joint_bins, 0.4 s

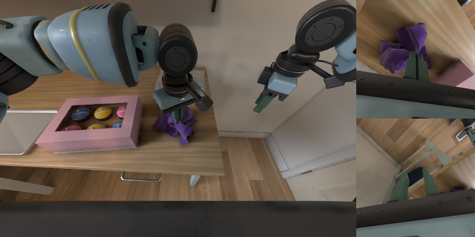R joints 132 54 -89 111 100 -97 -3, 475 -263 125, 1 1 -100, -87 50 -1, 30. L joints 134 15 -94 102 103 -86 115, 439 0 98, 1 -1 -100, -47 88 -1, 2. Torso joints 368. Base. Head 0 52. Camera 203 0 402, 62 0 -79, 0 -100 0

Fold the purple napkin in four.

129 128 129 128 129 127 128 69 126 129 121 141 123 137 122 12 126 128 128 128 128 128
